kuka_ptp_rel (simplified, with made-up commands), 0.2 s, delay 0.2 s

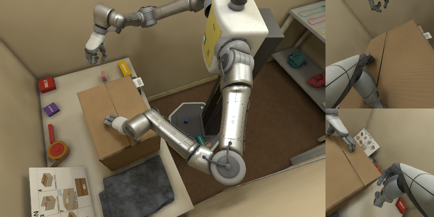R joints 58 21 -36 101 50 -87 16, 674 26 1162, 0 0 -100, 65 76 0, 11, tips 17 35 127, 24 70 128, 5 56 105, -12 49 97. L joints 19 80 -35 125 63 -46 16, 546 364 1038, 1 0 -100, -83 56 -1, 104, tips 6 39 114, 24 -142 111, 6 -143 112, -11 -143 108. Torso joints 863. Base. Camera 394 724 1886, -4 -49 -87, -100 4 2

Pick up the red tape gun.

R: GRIP(40.4)
R: SET_thumb({thumb_x -0.3, thumb_y -4.8, thumb_z 0.8})
R: SET_index({index_x 1.0, index_y 3.6, index_z 2.0})
R: SET_middle({middle_x 0.3, middle_y 1.7, middle_z 3.6})
R: SET_ring({ring_x 0.2, ring_y 6.5, ring_z 5.4})
